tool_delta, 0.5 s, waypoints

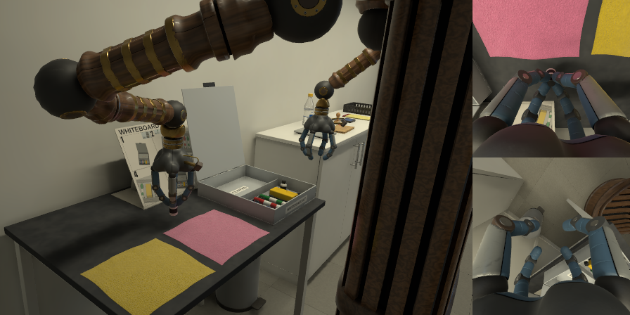R 380 433 1505, 0 100 0, -63 -1 -78, 70, tips 0 -45 179, 44 0 178, 0 44 179, -45 0 179. L -177 480 1044, 0 100 0, 12 0 -99, 12, tips 0 16 179, 16 0 179, 0 -16 179, -16 0 179. Base. Camera 560, 2 30 95, 100 -6 0

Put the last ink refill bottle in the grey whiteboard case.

R500500500500500500501t500501500i500500500m500500500r500500500 L587466438503497500488t500493496i488500494m500512494r512500494 B500500500
